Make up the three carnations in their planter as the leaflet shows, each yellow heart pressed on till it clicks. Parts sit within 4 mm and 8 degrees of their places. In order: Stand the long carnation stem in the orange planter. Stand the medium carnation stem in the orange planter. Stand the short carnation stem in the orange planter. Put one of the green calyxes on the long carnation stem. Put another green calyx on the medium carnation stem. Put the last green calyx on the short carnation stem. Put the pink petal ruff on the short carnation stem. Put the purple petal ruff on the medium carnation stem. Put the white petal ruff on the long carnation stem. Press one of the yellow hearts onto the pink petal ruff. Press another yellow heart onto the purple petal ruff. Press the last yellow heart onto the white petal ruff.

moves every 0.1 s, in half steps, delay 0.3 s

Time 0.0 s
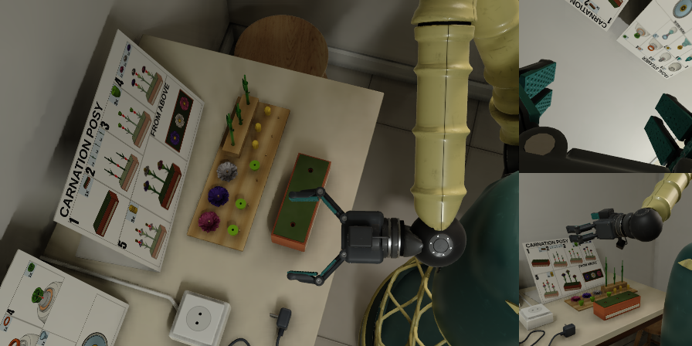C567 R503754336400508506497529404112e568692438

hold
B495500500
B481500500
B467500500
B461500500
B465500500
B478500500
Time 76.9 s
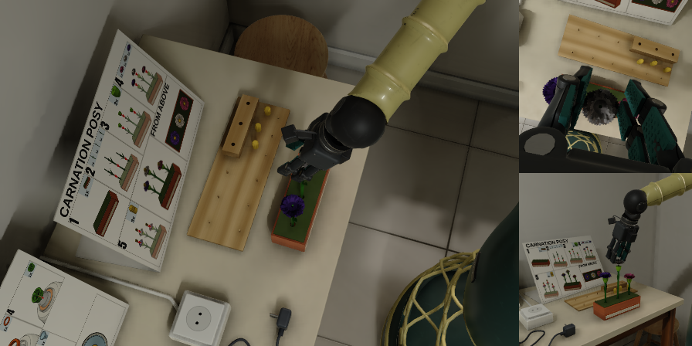C567 R507787383460591513531500595044e610695456

hold
hold
R500502500
R500500500500500500515
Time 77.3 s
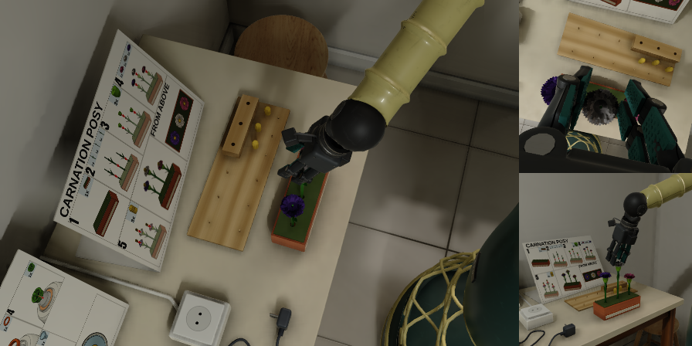C567 R507789383460591513531500595044e610695456

R500500500500500500512
hold
hold
R500496500
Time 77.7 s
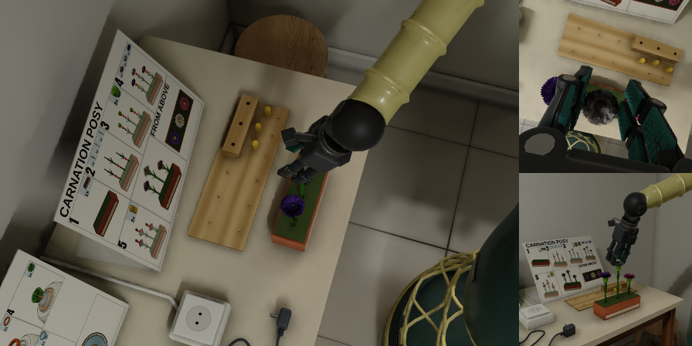C567 R507789383460591513531500595055e610695456

R500478500e507502505
R498458505500500500495e515502508
R495456521e519504515
R490472539500502500495e519510524
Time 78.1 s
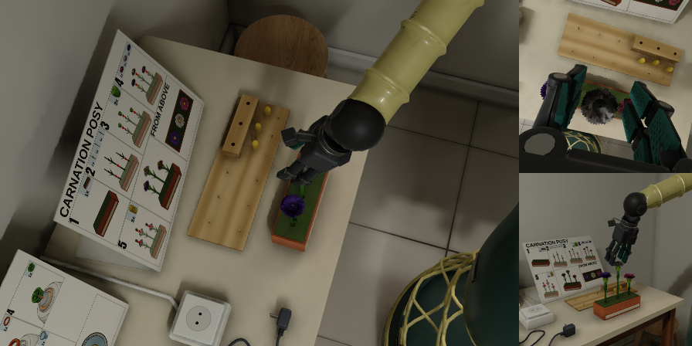C567 R507788383460591513531500595056e610695456

R486502561501502502500e515522535
R481526577501500502495e512532546
R481544581501500502500e507536546
R481554581502502504494e504538543
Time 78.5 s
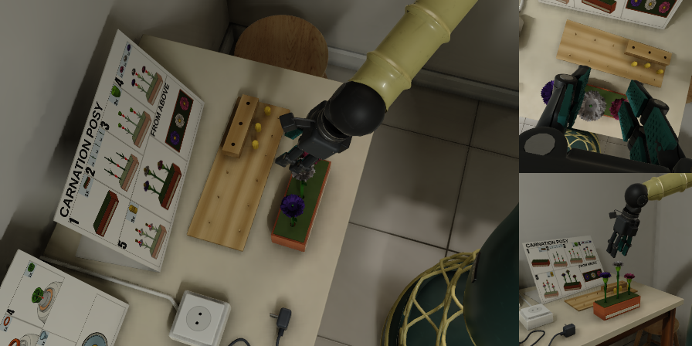C567 R506781389460591513531500595046e614697462

R482560576e503538541
R483564573504500503495e499536538
R483566573e498536537
R483566573502502504500e498538537
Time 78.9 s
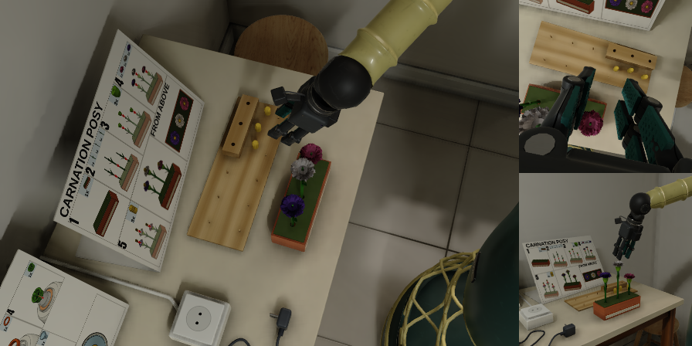C567 R501791407458590514532500595034e616706472

R484568571e497540535
R485570568502502504500e497540533
R484572566e494540532
R487568563501500502497e494538528
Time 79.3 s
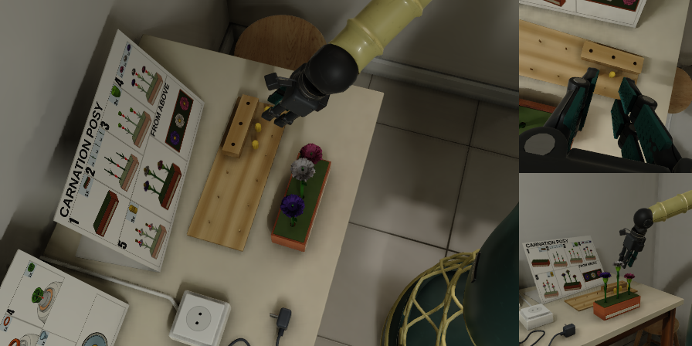C567 R498805423457589515532500595029e615714480

R489558550501500502500e494532523
R492542533e495524516
R496522515e495512507
R499506503e496504502
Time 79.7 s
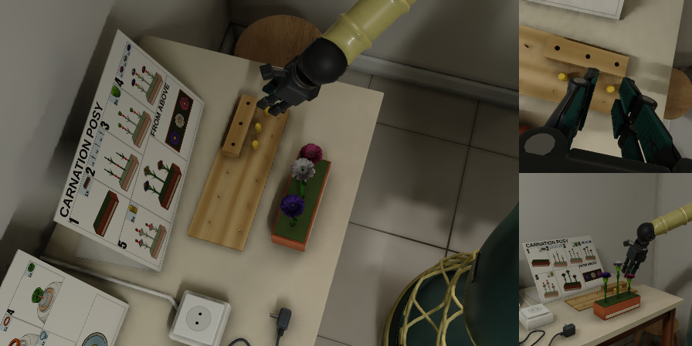C567 R495820437456589515533500595026e614722486

Re497500499
hold
hold
hold
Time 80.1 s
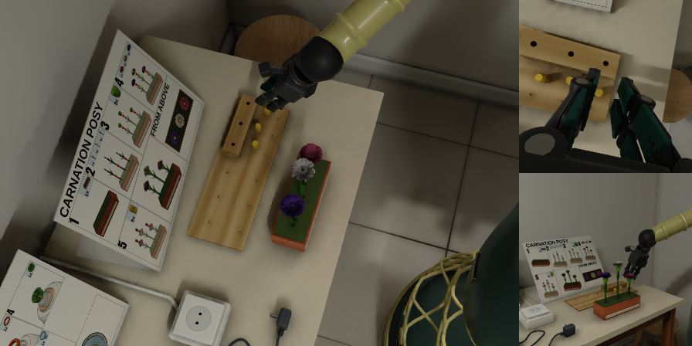C567 R494824440455588516533500594026e613724487

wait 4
R490514498
R479530499
R476538501
R482532505501500502500
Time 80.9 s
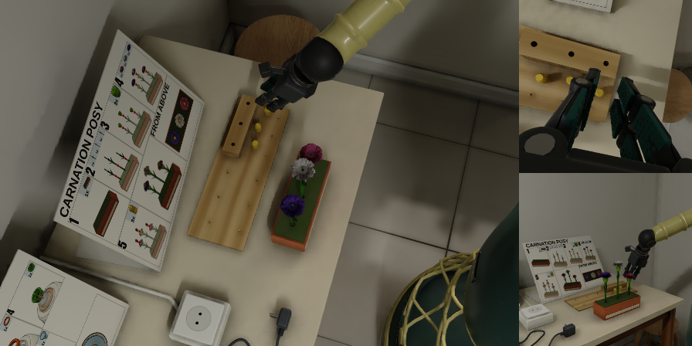C567 R494824440455588516533500594026e612724487

R490522503501500502500e483512502
R494512501e490510503
hold
R500500500
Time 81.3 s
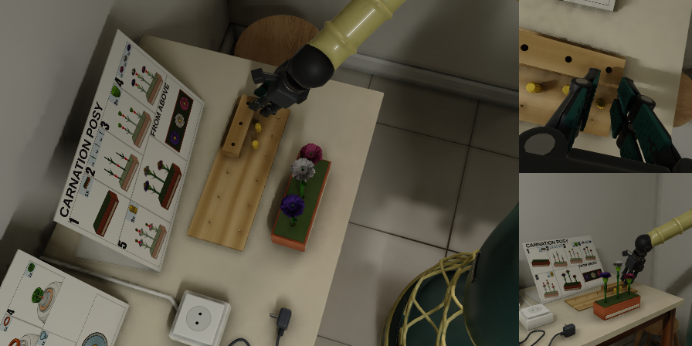C567 R489832440455588516533500594026e606726486

R500498500500500500475
R500500500
hold
hold
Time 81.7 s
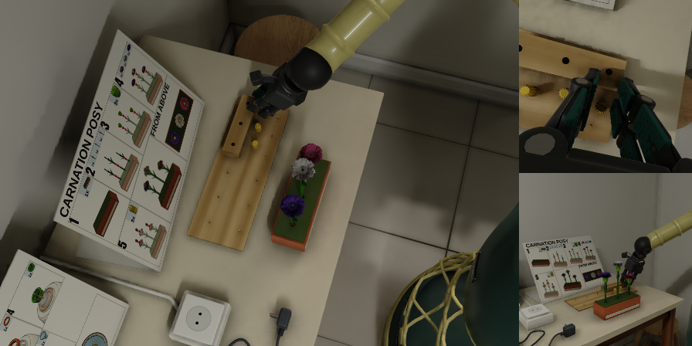C567 R489833440455588516533500594026e606726487

hold
hold
R501474497
R503444492
R512422476500498500500e531472491
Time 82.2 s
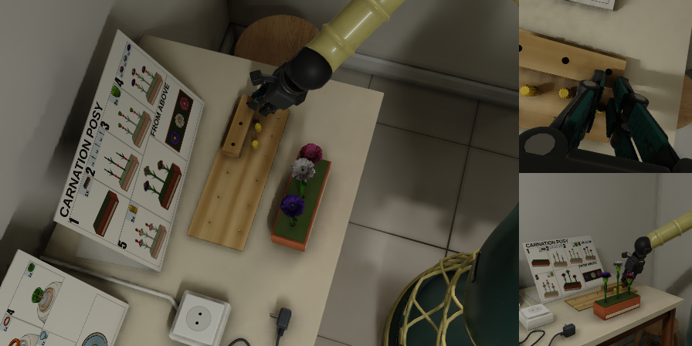C567 R489833440455588516533500594014e606726487

R521414458500496500500e535470489
R530418444500494500500e534466483
R535424433500492500500e529464478
R540432424502492499500e524464477
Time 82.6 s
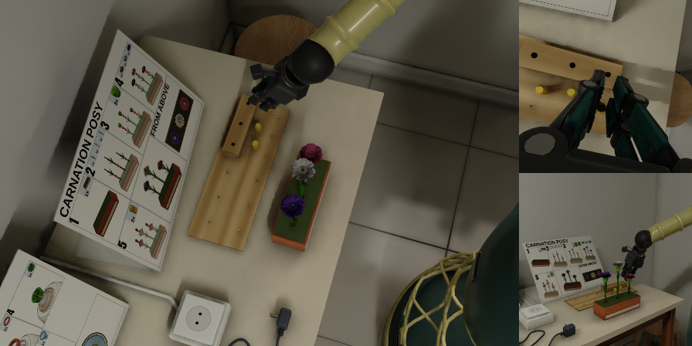C567 R491821437455588515532500595014e612721485

R543438420501494497500e520464474
R543444418499494498500e520464472
R544448415499492498500e517464471
R543456418500494500500e511466470
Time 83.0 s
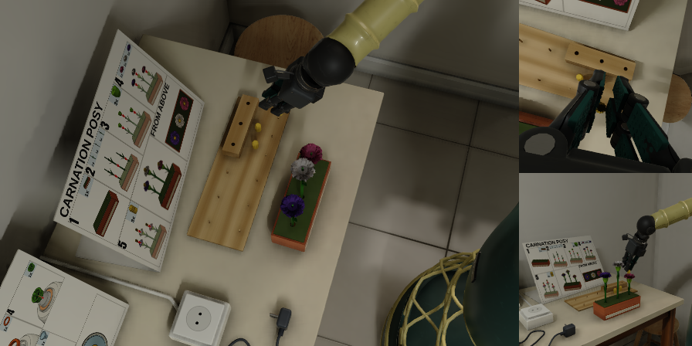C567 R498805423454588514527499596014e618713480

R542466418500494500500
R535484435
R523502457497498499500
R510508479
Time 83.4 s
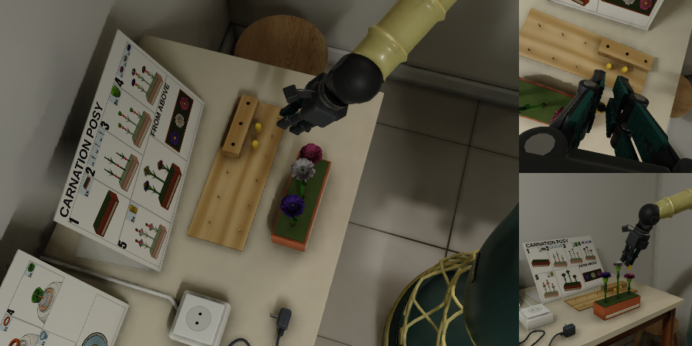C567 R508794405453588512523499597014e621705473

hold
hold
hold
R501510502
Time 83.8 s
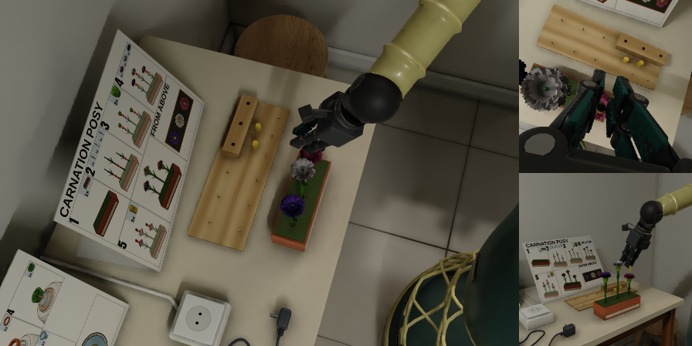C567 R512794398453588510522500598014e621703470

R502522504
R501524502
R500518500
R501514497e490504503
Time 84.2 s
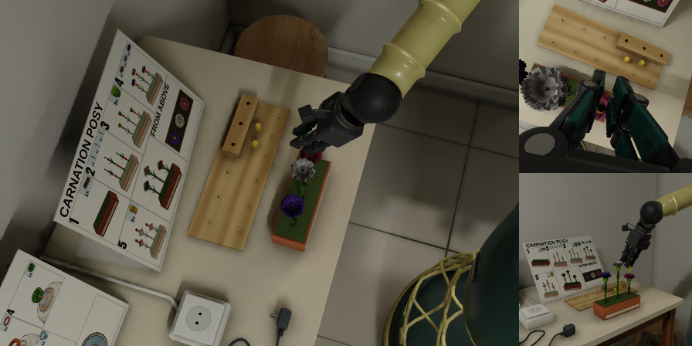C567 R512795398453588510522500598014e620703471

R502514499e491506505
R500512500
R500510500
R501508497
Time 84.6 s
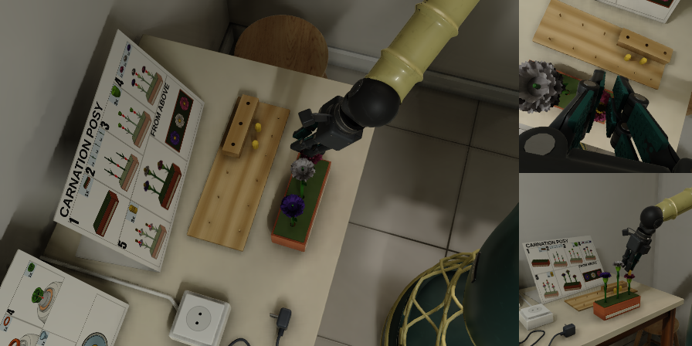C567 R512799398453588510522500598014e618704471

R502510499
hold
hold
hold
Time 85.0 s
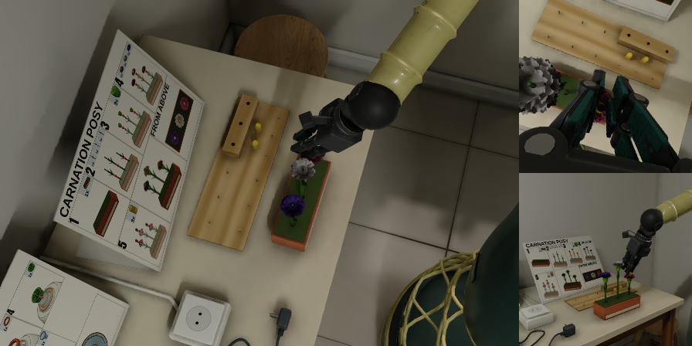C567 R513801398453588511522500598014e618704471

R497502499
R497498499
R497492499
R500490500
